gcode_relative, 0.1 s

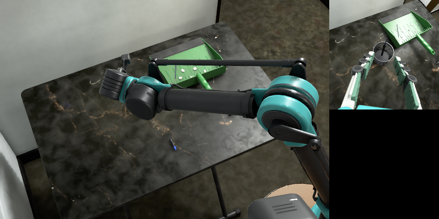R 445 672 939, 63 5 -78, 7 -100 0, 52. Camera -338 262 2059, 53 21 -82, 35 -94 -2

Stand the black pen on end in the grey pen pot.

M2
